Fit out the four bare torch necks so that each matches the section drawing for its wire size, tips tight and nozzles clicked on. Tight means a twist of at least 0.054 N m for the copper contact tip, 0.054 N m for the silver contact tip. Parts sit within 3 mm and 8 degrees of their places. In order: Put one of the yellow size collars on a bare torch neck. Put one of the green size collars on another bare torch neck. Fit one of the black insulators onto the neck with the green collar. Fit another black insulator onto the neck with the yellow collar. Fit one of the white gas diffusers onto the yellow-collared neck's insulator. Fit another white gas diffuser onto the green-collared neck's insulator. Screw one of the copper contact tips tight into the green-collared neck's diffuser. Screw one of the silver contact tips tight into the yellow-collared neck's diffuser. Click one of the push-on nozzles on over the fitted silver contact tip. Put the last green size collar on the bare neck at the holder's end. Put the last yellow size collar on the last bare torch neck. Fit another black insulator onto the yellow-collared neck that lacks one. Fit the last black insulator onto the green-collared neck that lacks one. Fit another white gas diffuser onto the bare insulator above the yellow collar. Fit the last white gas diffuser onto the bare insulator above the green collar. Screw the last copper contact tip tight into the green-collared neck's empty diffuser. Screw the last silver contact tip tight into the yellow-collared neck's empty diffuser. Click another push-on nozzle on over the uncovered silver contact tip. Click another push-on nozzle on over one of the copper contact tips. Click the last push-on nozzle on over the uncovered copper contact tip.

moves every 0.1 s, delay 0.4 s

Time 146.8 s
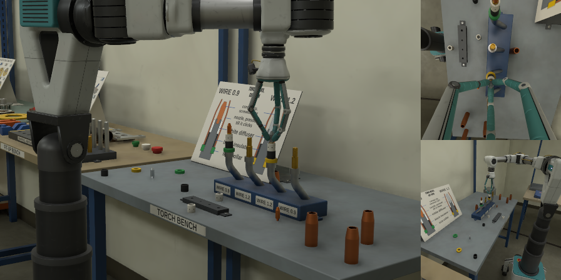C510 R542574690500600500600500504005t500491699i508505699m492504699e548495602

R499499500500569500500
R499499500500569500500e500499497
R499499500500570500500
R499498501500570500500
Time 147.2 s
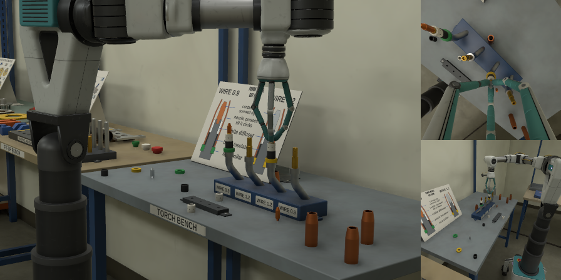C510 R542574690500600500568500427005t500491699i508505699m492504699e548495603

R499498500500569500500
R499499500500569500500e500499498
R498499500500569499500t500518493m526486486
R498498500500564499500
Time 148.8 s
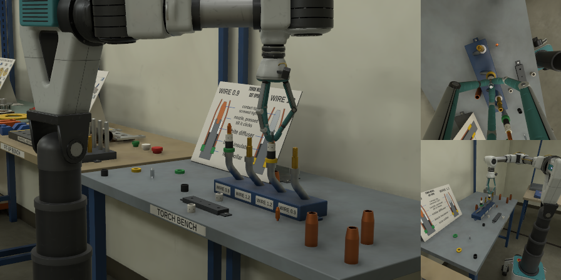C510 R542574691500600500403500524006t500491699i510503700m494506699e548495602

hold
R498498500500501500500t501518493i469491486m521480487
R498498500500504500500
R498498500500507500500
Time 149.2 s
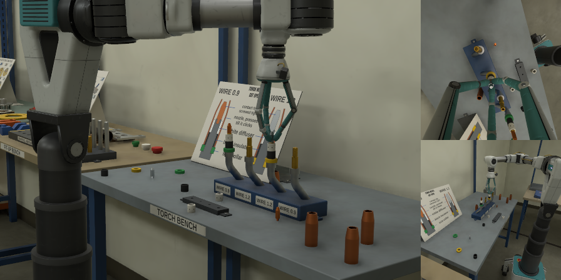C510 R542575691500600500404500529005t500491699i510503699m494506699e548495602

R498498500500508500500t501518493i468492486m520479487
R498498500500507500500
hold
hold
hold
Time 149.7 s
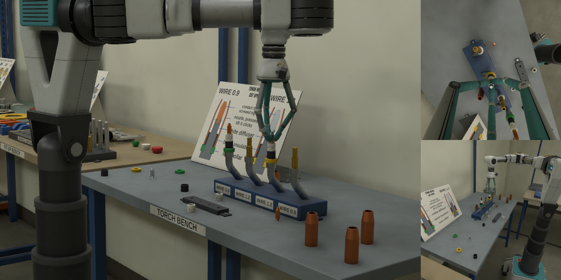C510 R542574691500600500405500533005t500491699i510503700m494506699e548495602

Rt501518493i468493486m520478487
Rt501518493
Rt501518493i467493486m519478487
Rt501518493
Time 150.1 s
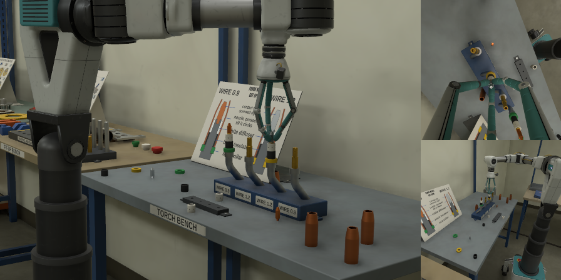C510 R542574691500600500408500538005t500491699i509504700m494506699e548495602

Rt501518493i467493486m520478487
Rt502518493
Rt502518493i467494486m519477487
Rt502518493
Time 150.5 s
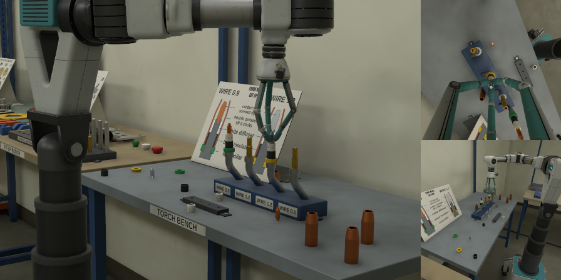C510 R542574691500600500408500538005t500491699i509504700m494505699e548495602

Rt502517493i469491486m520481487
Rt501508497i485497495m509489495
Rt500500501i500500501m500500501
Rt500499500i501501500m499500500
R498498500500499500500t500499500i501501500m498501500
Rt500499499i501502499
R498499500500500500500t500501499i499500499m500499499
R499493499t500495500i504503500m495502500
R499485498t500488500i508506500m490505500
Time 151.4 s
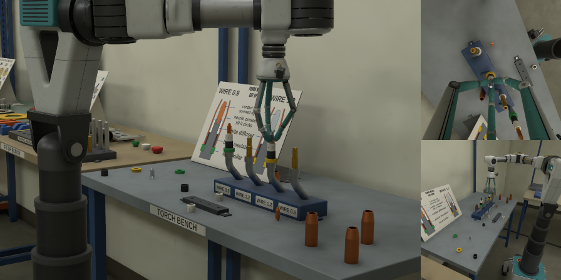C510 R542574691500600500408500538010t500489700i511504700m492506700e548495602

R502474494t500485500i510507500m488506500
R507467487500499499500t500492500
R516473474500497499500
R524487461500497500500
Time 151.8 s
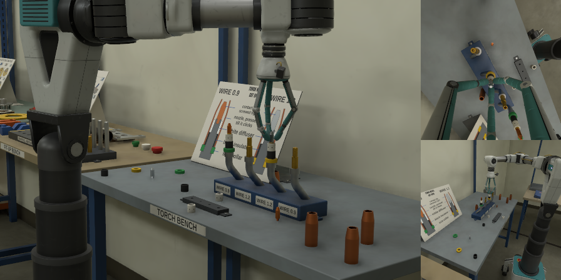C510 R542573690500600500407500538016t500485699i513506700m489507699e548495602

R531505449500496500500
R536517443500495500500
R538524440499494500500
R539527439499494500500
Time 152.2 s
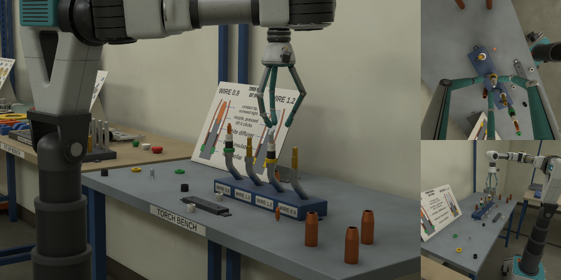C510 R546564685500600500407500536037t500474699i522512700m479513699e547492597

R539528439499494500500
R539527439500494499500
R538527439500494499500
R538527440500494499500
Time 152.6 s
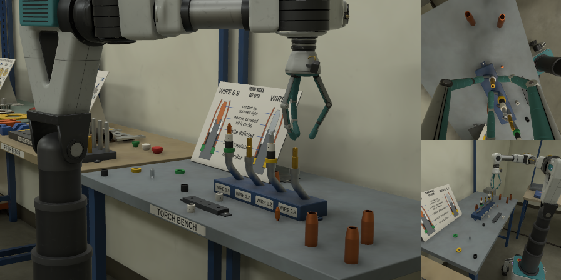C510 R559570664500600500405499530038t500474699i522512700m479513699e543495579

R537527442500495499500
R535526445500496499500
R529526453500497499500
R523525464499498499500
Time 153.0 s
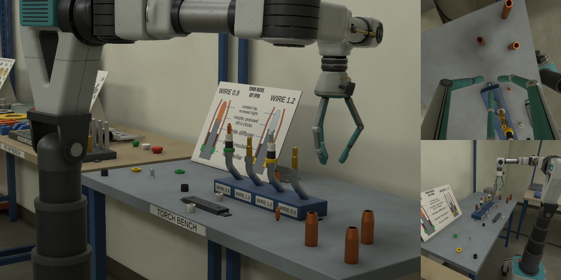C510 R574581643499600500403499523038t500474699i522512700m479513699e535498564

R514523477499498499500
R507519488
R501512496
R499506499
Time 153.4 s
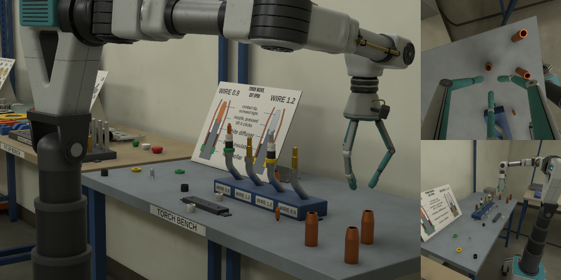C510 R586591624499600501402499518038t500474699i522512700m479513699e530500557

hold
hold
hold
R498504500
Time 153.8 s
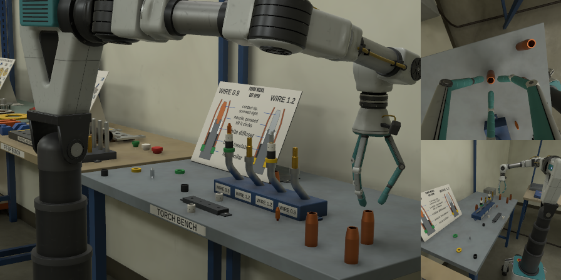C510 R589597619500600500401500517038t500474699i522512700m479513699e530501556

R498510500
R498519500
R499525500
R498528500
R498528500
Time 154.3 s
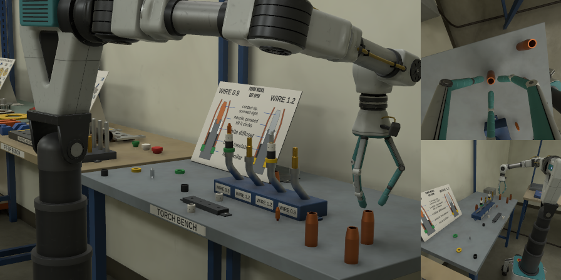C510 R589598619500600500401500517038t500474699i522512700m479513699e530501556

R498521500
R498512501
R499504501
hold
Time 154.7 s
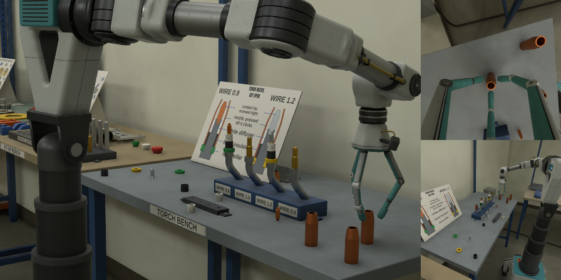C510 R589607619500600500401500517038t500474699i522512700m479513699e531502559

hold
Rt500502501i497499500m501499501
Rt500504501i495498500m503498501
Rt500505500m504498500
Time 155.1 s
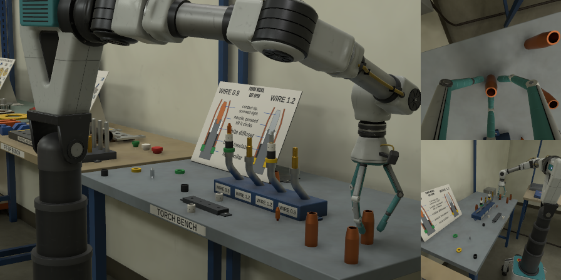C510 R589613619500600500401500517038t500474699i522512700m479513699e532504560

Rt500506500i495497500m505497500
Rt500506500i495497500m505497500
R498499500t500506500i500499500m504497500
Rt500506498i492495497m507496497
R498499500t500517493i477487490m521488491
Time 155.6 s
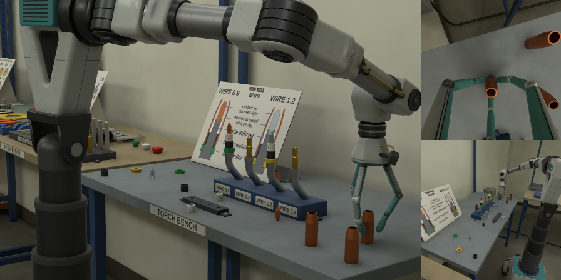C510 R589613619500600500401500517030t500478700i518511700m481511700e532504560

Rt500522491i471483487m527484488
hold
Rt500520493m526484488
Rt500519493
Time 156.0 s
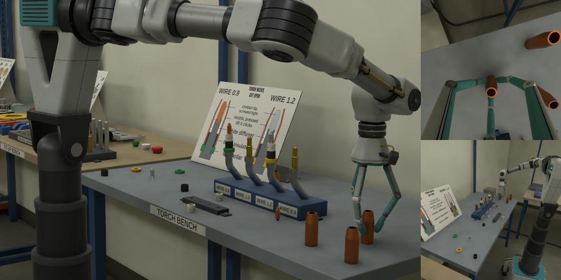C510 R589613619500600500401500517025t500482700i517510700m484509700e532504560

hold
hold
R498490500
R497480502
R491467512500497500500
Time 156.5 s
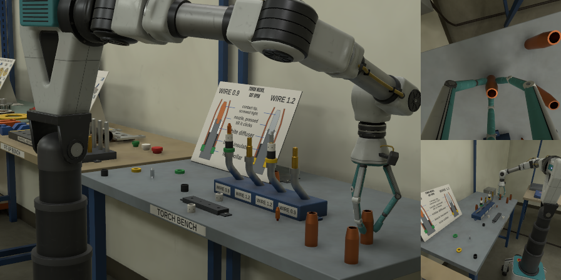C510 R589613619500600500401500517022t500484699i516510699m485509699e532504560

R483458524500494500500
R475453536500491500500t500522492i469482486m530482486
R470452544500489500500t500525490i465480483m533480483
R466453549500486500500t500528489i462478481m537478481
